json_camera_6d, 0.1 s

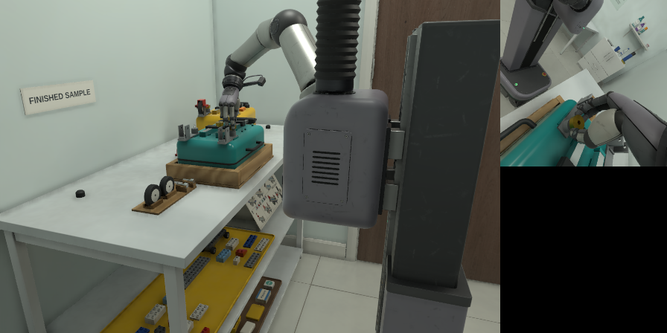R -55 -127 1121, 2 95 32, -28 31 -91, 18, tips 11 24 104, 20 54 106, 5 54 105, -9 36 47. Base. Camera 1153, -1 -95 -31
{"arm": {"position": [-0.055, -0.127, 1.121], "rotation": [0.961, 0.073, -0.268, -0.278, 0.307, -0.910], "gripper": 0.018, "thumb": [0.011, 0.024, 0.104], "index": [0.020, 0.054, 0.106], "middle": [0.005, 0.054, 0.105], "ring": [-0.009, 0.036, 0.047]}, "base": [0.000, 0.000, 0.000]}

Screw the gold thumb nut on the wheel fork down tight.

{"arm": {"position": [-0.055, -0.128, 1.121], "rotation": [0.640, 0.230, -0.733, -0.768, 0.203, -0.607], "gripper": 0.003, "thumb": [0.014, 0.036, 0.101], "index": [0.019, 0.045, 0.103], "middle": [0.005, 0.048, 0.103], "ring": [-0.009, 0.036, 0.047]}, "base": [0.000, 0.000, 0.000]}
